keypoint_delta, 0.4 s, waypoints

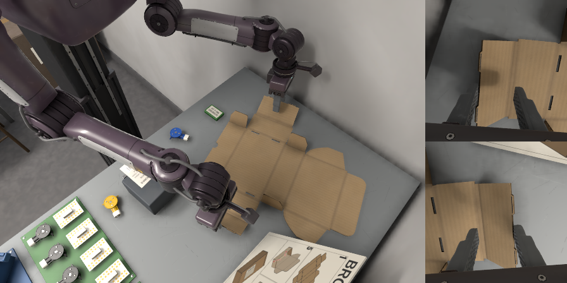R 12 692 222, 13 99 3, -46 9 -88, 44. L 203 692 589, 5 99 -13, -46 -9 -88, 45. Base. Camera 749, -1 84 54, 100 2 0

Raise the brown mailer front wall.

R490503481499501498503501506 L510504519501500502497500494 B500500500
